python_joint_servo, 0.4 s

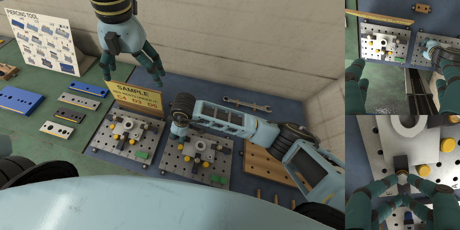R joints 49 16 -80 104 -128 96 97, 343 12 80, -1 0 -100, -97 25 1, 11, tips 18 -13 130, 19 14 131, -19 5 128, -19 -5 128. L joints 116 48 -87 119 116 -101 164, 363 143 396, 0 0 -100, 0 -100 0, 112, tips 19 66 131, 19 -66 131, -19 -66 131, -19 66 131. Torso joints 830. Base. Camera 119 11 652, 48 7 -87, 15 -99 0
right.servo_j([0.861, 0.288, -1.394, 1.822, -2.236, 1.678, 1.692])
right.gripper.move(0.011)
right.move_thumb(0.018, -0.013, 0.130)
right.move_index(0.019, 0.014, 0.131)
right.move_middle(-0.019, 0.005, 0.128)
right.move_ring(-0.019, -0.005, 0.128)
left.servo_j([2.022, 0.838, -1.515, 2.078, 2.031, -1.756, 2.864])
left.gripper.move(0.112)
left.move_thumb(0.019, 0.066, 0.131)
left.move_index(0.019, -0.066, 0.131)
left.move_middle(-0.019, -0.066, 0.131)
left.move_ring(-0.019, 0.066, 0.131)
torso.move(0.830)
base.move(0.000, 0.000, 0.000)

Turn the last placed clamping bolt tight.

right.servo_j([0.711, 0.277, -1.227, 1.816, -2.368, 1.774, 2.525])
right.gripper.move(0.000)
right.move_thumb(0.018, 0.004, 0.123)
right.move_index(0.019, -0.013, 0.116)
right.move_middle(-0.019, -0.013, 0.117)
right.move_ring(-0.019, 0.013, 0.117)
